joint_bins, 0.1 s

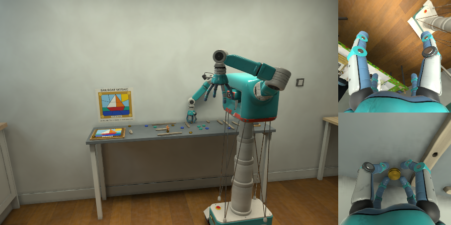R joints 9 88 -56 78 99 -43 19, 249 -662 15, 0 0 -100, 86 -51 0, 37, tips 0 -25 123, 26 0 123, 0 25 123, -26 0 123. L joints 91 92 -62 99 -68 110 -57, 388 429 484, 0 0 -100, 0 -100 0, 126, tips 0 73 123, 73 0 123, 0 -73 123, -73 0 123. Torso joints 551. Base. Camera 838 1579 738, -15 -95 -26, -99 16 -2

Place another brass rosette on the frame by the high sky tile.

128 127 128 127 128 128 128 75 128 128 128 128 128 128 128 128 128 128 128 128 128 128 128 128 128 128 128 255 128 128 128 128 128 128 128 128 128 128 128 128 128 128 128 128
